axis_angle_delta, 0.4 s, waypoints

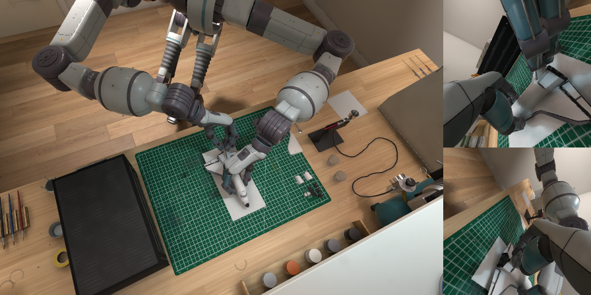R 566 426 85, 37 37 -85, -70 71 0, 0, tips 22 50 152, 30 69 154, 6 68 153. L 667 525 38, 37 24 -90, -70 70 -10, 31, tips 21 -30 153, 30 -82 154, 6 -83 155. Camera 965 512 904, -43 -10 -90, -35 93 7

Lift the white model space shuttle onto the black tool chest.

right position: 1.0 -0.9 6.4; rotation: -0.67 -0.22 0.71 0.1; thumb: 0.1 0.6 -0.2; index: 0.0 -0.6 -0.2; middle: 0.0 0.0 0.0
left position: 1.0 -1.1 6.4; rotation: 0.31 0.43 0.85 0.1; gripper: 1.6; thumb: 0.1 -1.1 -0.2; index: 0.0 0.5 -0.1; middle: 0.0 0.4 -0.1
